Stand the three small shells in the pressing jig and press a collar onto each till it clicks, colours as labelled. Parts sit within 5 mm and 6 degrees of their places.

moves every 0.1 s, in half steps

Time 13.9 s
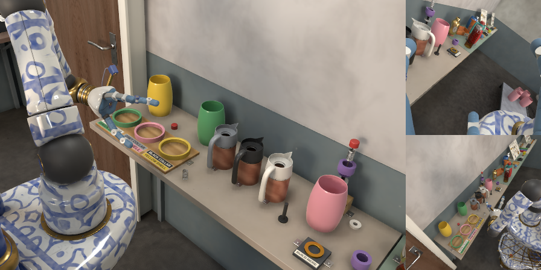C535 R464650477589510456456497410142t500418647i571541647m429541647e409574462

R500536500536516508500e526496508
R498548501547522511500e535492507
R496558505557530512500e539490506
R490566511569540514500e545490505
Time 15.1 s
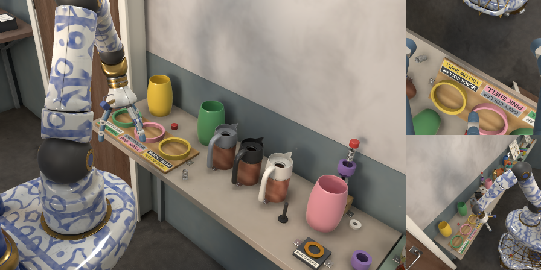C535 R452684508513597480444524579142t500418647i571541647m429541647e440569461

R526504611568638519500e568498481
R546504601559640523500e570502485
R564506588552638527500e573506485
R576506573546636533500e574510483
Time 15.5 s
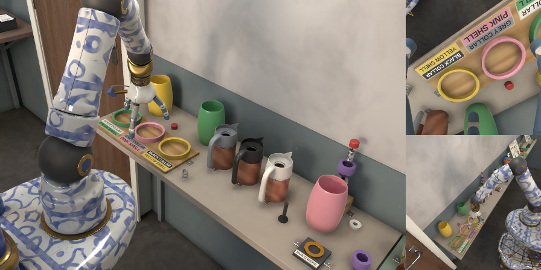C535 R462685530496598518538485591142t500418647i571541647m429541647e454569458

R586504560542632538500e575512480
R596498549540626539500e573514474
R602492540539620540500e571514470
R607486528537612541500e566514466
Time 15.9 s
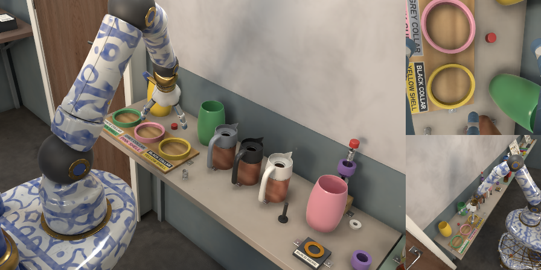C535 R482683541499588548597489521142t500418647i571541647m429541647e468572454

R604482516537602541500e560512463
R600480506536592536500
R593480499533582534500
R584480495530568529500e538510467
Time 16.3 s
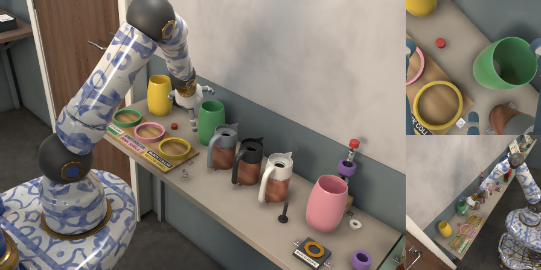C535 R501679542513576563592515464142t500418647i571541647m429541647e478574446

R572482491526556524500e530508472
R556484491522544520500e523506476
R540488492516530514500e516504483
R523494495510518508500
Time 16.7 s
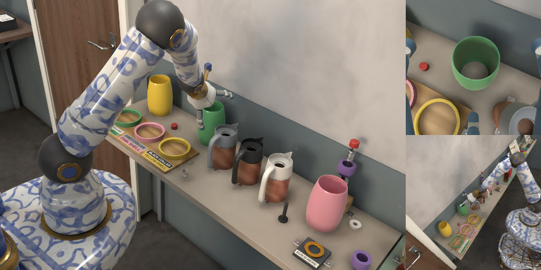C535 R515675540524568569571536440142t500418647i571541647m429541647e483575442

R508498498
hold
hold
R501512502t500502500i498499500m502499500
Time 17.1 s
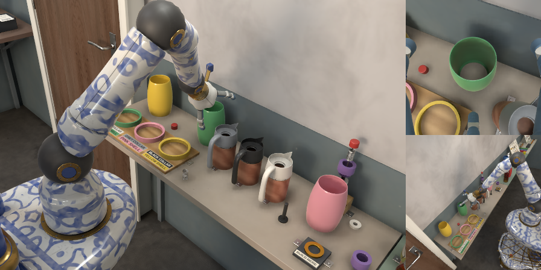C535 R515675540525568569570537439142t500418647i571541647m429541647e484576441

R501526506t500508500i493496500m507496500
R502544511t500508501i496497501m504497501
R502554511t500504501i495497502m506497502
R504560510t500499499i499500499m501500499
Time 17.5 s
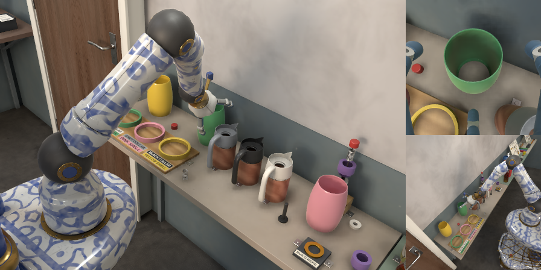C535 R516685542525568569570537439134t500425648i565537648m435537648e488581445

R502558508t500504499i494497499m505497499
R500554507t500506499i498499499m502499499
R499548503t500505501i495497501m505497501
R500540500t500499500i499499500m501499500
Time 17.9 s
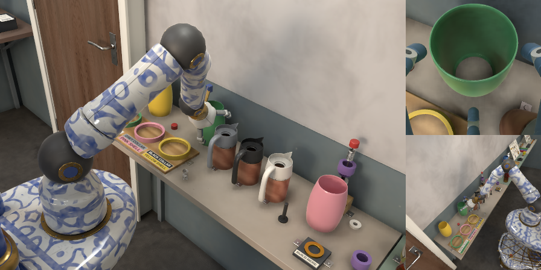C535 R516695544525568569570537439125t500430647i561536647m439535647e494589449

R500530500t500502500i497498500m503498500
R500516500i498499499m502499499
Ri501501500m499501500
Rt500504501i495497501m505497501
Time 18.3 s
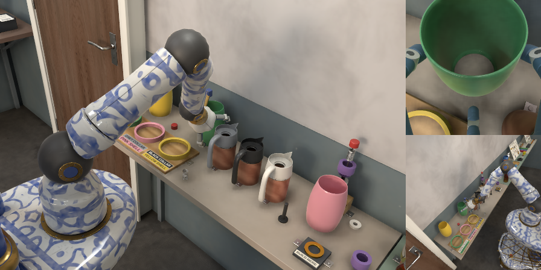C535 R516699543525568569570537439120t500432647i559534647m441534647e496593450

Rt500501500i499499500m501499500
Rt500506499i494496499m506496499
Rt500507499i497498499m503498499
Rt500503500i496498500m504498500
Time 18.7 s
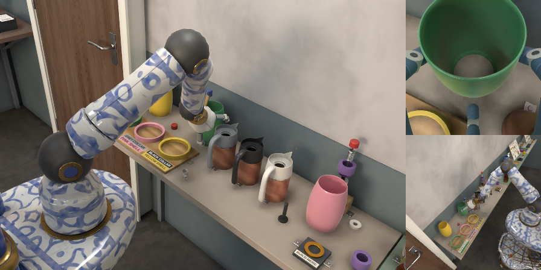C535 R516699543525568569570537439108t500438646i554532647m447531647e496593450

Rt500506501i491495501m508495501
Rt500510501i485491501m513493501
Ri487491501
Rt500515500i485489500m511494499
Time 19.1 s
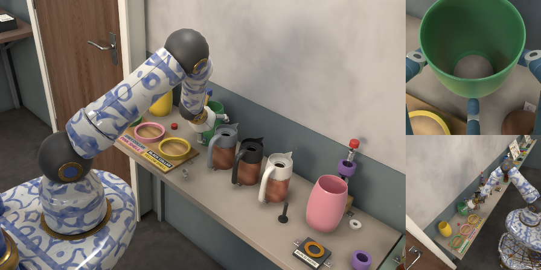C535 R516699543525568569570537439098t500438647i551532647m458524648e496592450

Rt500516499i484487499m509495498
Rt500514500i486488499m505497499
Rt500511500i490489500m499500500
R500498500t500507500i494491500m495503500
R500488500t500506500i496492500m494504500
R500474500t500505500i497493500
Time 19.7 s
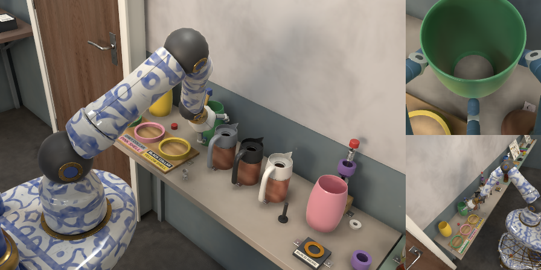C535 R516698543525568569570537439099t500439647i552532647m456526647e496592450

R500458500t500504500i497494500m496502500
R500448500i497495500m497501500
R500454500m497501500
R500466500
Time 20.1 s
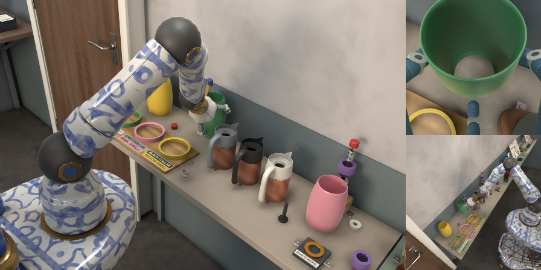C535 R516689543525568569570537439103t500439646i553532646m452528647e491585447

R500482500t500506500i493492500m502499500
Rt500509500i489490500m506496500
Rt500510500i488489500m508495499
Ri490489501m506497500
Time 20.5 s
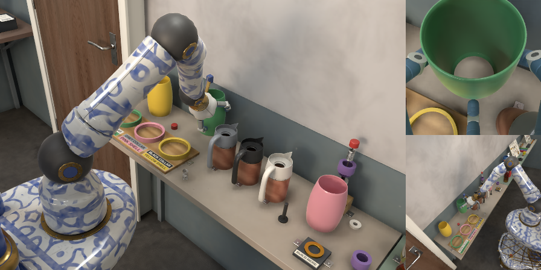C535 R516687543525568569570537439098t500439646i551532646m456525647e490584447

R498498501t500507500i494491500m500501500
R486498504500496500500t500506500i496492500m496503500
R470498509500494500500t500505500i497493500m495503500
R448500515500490500500t500504500i497494500m495502500
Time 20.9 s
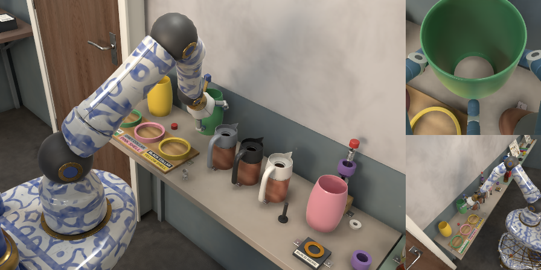C535 R513686544523568570571537440100t500439646i552532646m455526647e490583447

R429498522500486500500i497495501m496502500
R414498527500482500500t500503501i497495501
R404498531500480500500m498501500
R400496531501480502500t500505500i495493500m501500500
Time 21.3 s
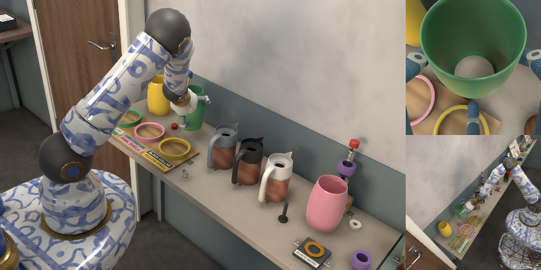C535 R498686549516568572577537448103t500439646i553532646m452528647e486582452

R398496532501480502500t500509500i491491500m506497500
R400496531501478502500t500512500i487488500m510494500
R398498532502478499500i487488500
R400498531502480499500t500510500i491489500m503498500
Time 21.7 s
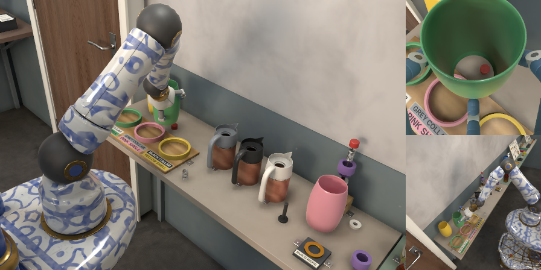C535 R474686557504567574585537462096t500440647i551532646m459524647e480582458

R398498532501480502500t500507500i494490500m497502500
R400498531501478502500t500506500i496491500m495504500
R401500530501478502500t500505500i497493500m495503500
R410504530500482500500t500504500i497494500m495502500
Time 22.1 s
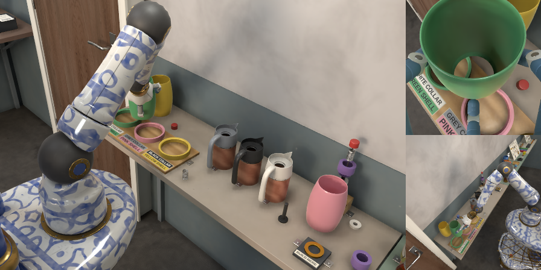C535 R452686564492567574589538475100t500439646i552532646m455526647e474584466

R424508526500484500500i497495501m496502500
R448512515
R472516508501494502500t500503501i498496501e490512518
R488512503t500505501i495493501m501499500e495508510
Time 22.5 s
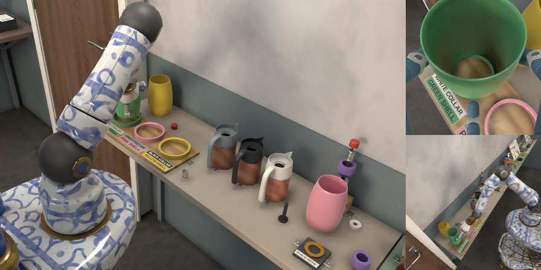C535 R440688568487567573591538482103t500439646i553532647m451528647e470586472

Rt500509500i490490500m506496500e500504504
Rt500512500i486488500m510494500
Rt500513500i485487500m510494500
R500500500t500510500i490489500m504498500
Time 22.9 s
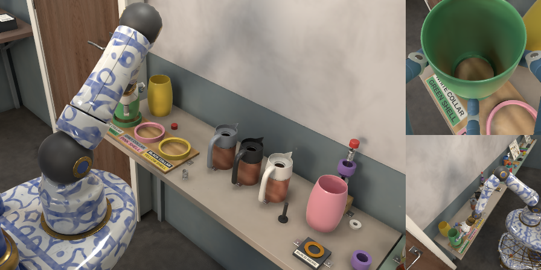C535 R440689568486567573591538482096t500440647i551533647m459524647e470587472

R500510500t500508500i494489500m498502500
R501520502t500506500i496491500m495504500
R501524502502500499500t500505500i497492500m494503500
R500524500t500504500i497494500m495503500
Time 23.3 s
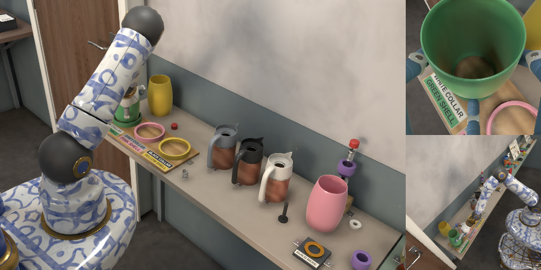C535 R440692569486567573591538483099t500439647i552532646m456526647e471589474

R499524498t500504500i497495500m496502499
R500522500i497495500
R500514500t500503500i498496500m498501499
Ri497495500m499501500
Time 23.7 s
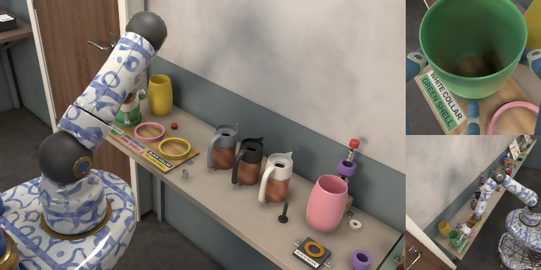C535 R440696568486566574591538483103t500439646i554532646m452528646e472593476

Rt500505501i494494501m501499501
Rt500507501i491493501m504498501
Rt500506500i492494501m504498500
Rt500502500i498498500m500500499
Rt500499500i501501500m497502500
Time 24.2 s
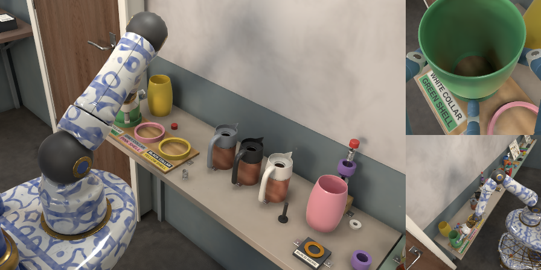C535 R440696568486566574591538483101t500438646i553531646m455526647e472593476

Rt500499500i502501500m495503500
Rt500498500i502501500m496503500
Rt500498500i503501500m496502500
Rt500495500i505503500m493504500
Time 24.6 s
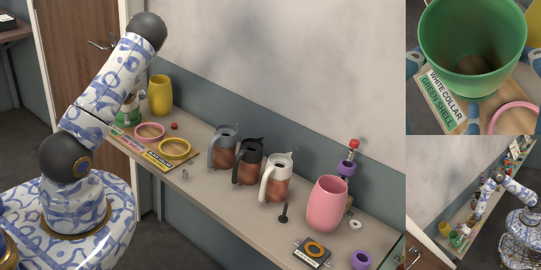C535 R440697568486566574591538483110t500435646i556533646m449530647e472593476

Rt500495500i505503500m491505500
Rt500497500i502501500
hold
hold
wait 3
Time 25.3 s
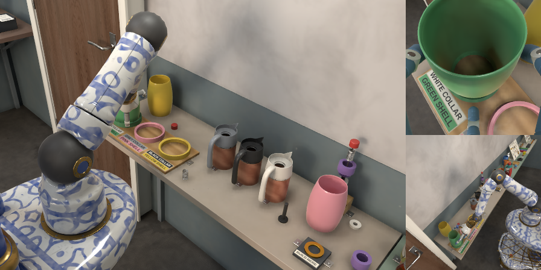C535 R440697568486566574591538483121t500432646i559534646m441534647e472593476

R502484499t500497500i502501500m497501500
R503468501
R508448505m498501500
R517436513500504500500
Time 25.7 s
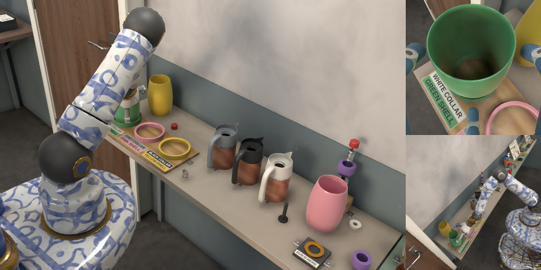C535 R441691569486566574591538483125t500429646i561535646m439535647e471588473

R542438526500508500500
R563452541500510500500
R581476551500512500500
R583496555500514500500
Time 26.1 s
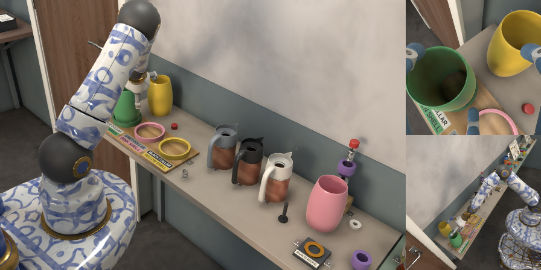C535 R453681576491566574590538477125t500429646i561535646m439535647e469585470

R577510549499512498500
R565514540501510497500
R548512529502508499500
R533506519502506499500
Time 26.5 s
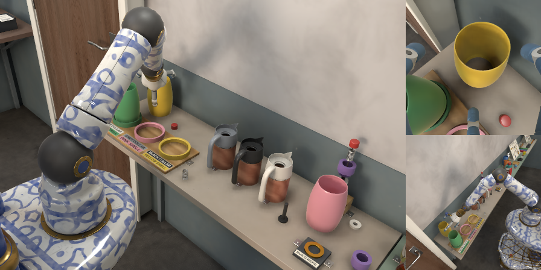C535 R466683584497567574588537471125t500429646i561535646m439535647e471590475

R515502509500504500500
hold
R500500500
hold
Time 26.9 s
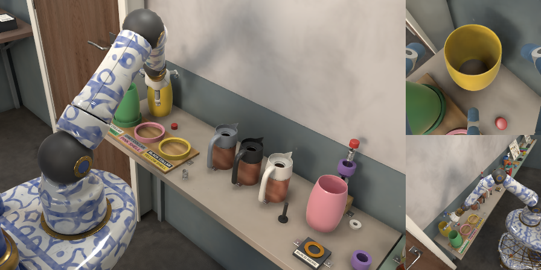C535 R469683586498567575587537469125t500429646i561535646m439535647e471591476

R500502500
R499510506
R497520511t500504500i497498500m502499500
R498534515t500505501i496498501
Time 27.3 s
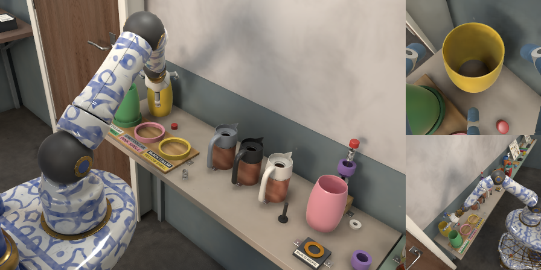C535 R468686588498567575587537469123t500430646i560534646m440535647e471593477

R498544515t500508501i491495501m508496501
R499548510t500501500i499499500m501500500
R499544506t500502500i494497501m505497501
R499534503t500498499i503502499m498501499
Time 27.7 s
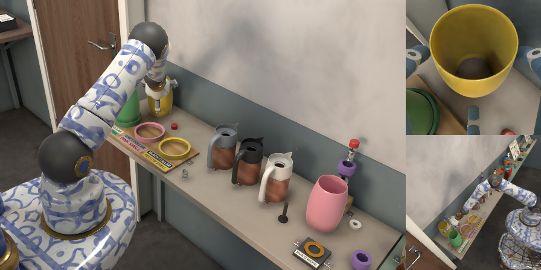C535 R468695590498567574587537469114t500434647i555532647m443533647e472600481

R500526500t500499500i503502500
R500514500
Ri502501500
R499500498
